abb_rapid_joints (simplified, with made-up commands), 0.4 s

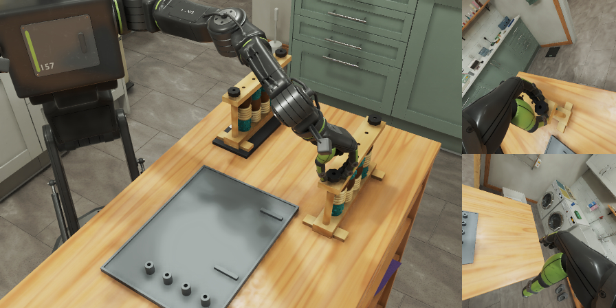R joints 91 33 -55 87 -121 100 -138, 580 -180 341, 0 0 -100, 100 0 0, 96, tips 15 -12 123, 21 106 124, 4 106 125, -13 107 122, -28 104 102. L joints 100 32 -114 35 73 -87 92, 632 490 184, 0 0 -100, -2 -100 0, 29, tips 15 -23 124, 24 -67 125, 6 -68 125, -10 -40 66, -21 -39 59. Torso joints 455. Base. Camera 1302 27 938, -71 24 -66, 34 94 -2
T_ROB_R: MoveAbsJ [91.0,32.9,-55.2,87.2,-120.7,100.1,-137.8], v10, fine, tool0;
T_ROB_R: g_MoveTo 96.0;
T_ROB_R: Set_thumb [14.9,-12.0,123.1];
T_ROB_R: Set_index [21.1,105.6,124.2];
T_ROB_R: Set_middle [3.9,106.3,125.3];
T_ROB_R: Set_ring [-12.5,106.7,121.6];
T_ROB_R: Set_little [-28.2,104.3,102.2];
T_ROB_L: MoveAbsJ [100.0,31.6,-114.2,34.7,73.4,-86.6,92.1], v10, fine, tool0;
T_ROB_L: g_MoveTo 29.2;
T_ROB_L: Set_thumb [15.3,-23.3,123.9];
T_ROB_L: Set_index [24.1,-66.8,125.4];
T_ROB_L: Set_middle [6.3,-68.3,125.5];
T_ROB_L: Set_ring [-9.6,-39.9,65.9];
T_ROB_L: Set_little [-21.4,-39.3,59.3];
Set_torso [454.7];
Set_base [0.0,0.0,0.0];

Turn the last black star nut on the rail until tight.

T_ROB_R: MoveAbsJ [91.1,32.9,-55.2,87.2,-120.7,100.2,-137.7], v10, fine, tool0;
T_ROB_L: MoveAbsJ [105.9,47.5,-115.3,59.6,70.9,-68.7,71.3], v300, fine, tool0;
T_ROB_L: g_MoveTo 10.5;
T_ROB_L: Set_thumb [15.7,-35.8,122.3];
T_ROB_L: Set_index [22.8,-62.2,124.3];
T_ROB_L: Set_middle [6.3,-61.9,123.4];
T_ROB_L: Set_ring [-9.6,-39.9,61.4];
T_ROB_L: Set_little [-20.9,-39.3,56.3];
